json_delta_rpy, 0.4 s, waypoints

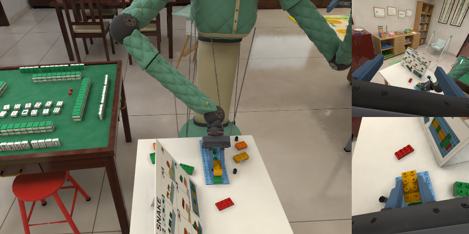R 864 -34 47, 76 9 -64, 12 -99 0, 31. L 658 346 602, 78 -61 -15, -63 -77 -11, 110. Camera 1581 -134 852, -78 -7 -62, -9 100 0

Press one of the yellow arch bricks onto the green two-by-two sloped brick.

{"right": {"position": {"x": 0.5, "y": -0.1, "z": -6.8}, "rotation": {"roll": 0.0, "pitch": 0.0, "yaw": 0.5}, "grip": 0.00}, "left": {"position": {"x": 0.1, "y": -0.2, "z": 0.0}, "rotation": {"roll": 0.0, "pitch": -0.1, "yaw": 0.0}}}
